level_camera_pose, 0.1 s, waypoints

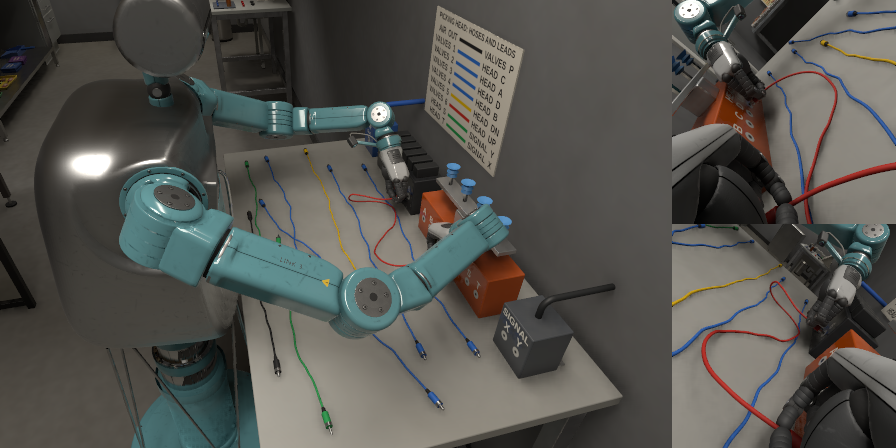R 219 680 768, -5 100 9, -17 -9 98, 0, tips 18 38 105, 19 52 108, 7 45 62. L 157 680 1010, 7 99 -8, -37 10 92, 0, tips 17 -38 106, 19 -53 108, 7 -45 62. Base. Camera 716, 0 60 80, 100 0 0
R555670442495600509483491598000t500500500i500500500m500500500 L539670502507599492463510592000t500500500i500500500m500500500 B500500500

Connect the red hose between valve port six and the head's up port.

R555670442496600509484491598001t502512494i502489493 L539670503507599492463510592000t502490494i502510493m500500501
